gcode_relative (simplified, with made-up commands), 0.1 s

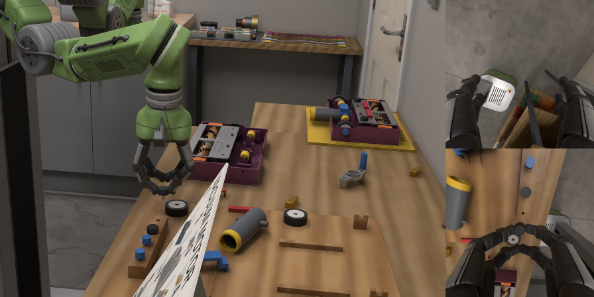R 368 -362 92, -1 11 -99, -99 -12 0, 12, tips 18 -14 146, 18 15 146, -18 5 142, -18 -5 142. L 90 528 85, 0 0 -100, 92 39 0, 126, tips 18 74 147, 18 -74 147, -18 -74 147, -18 74 147. Base. Camera 557 -1329 524, -9 93 -35, 99 11 4

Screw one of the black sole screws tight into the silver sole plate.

T1 G91 G1 X10.3 Y23.9 Z0.5 A-0.5 B-0.3 C9.8 S0.0
T1 M100 (thumb) -0.4 -6.0 4.5
T1 M100 (index) 0.0 7.5 7.0
T1 M100 (middle) 0.0 7.5 6.1
T1 M100 (ring) 0.0 -7.5 6.1
